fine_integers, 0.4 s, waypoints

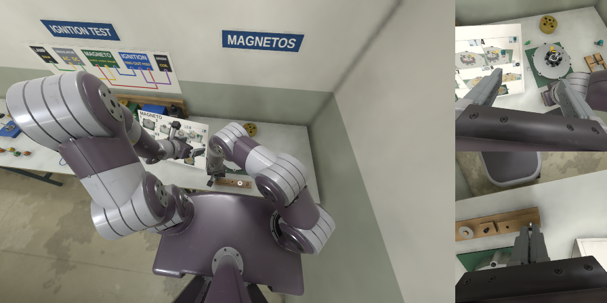R 307 99 853, -1 -1 -100, 1 100 -1, 7. L 348 202 1114, 61 -31 -73, -46 -89 0, 94. Base. Camera 8 9 1687, 49 6 -87, 11 -99 0
30662,9929,85331,-136,-31312,170,674,34817,20196,111448,26930,-6538,10595,9400,0,0,0

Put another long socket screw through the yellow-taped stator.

30642,9900,86827,-135,-31326,144,25,34820,20205,111445,26943,-6544,10578,9400,-6,1,0
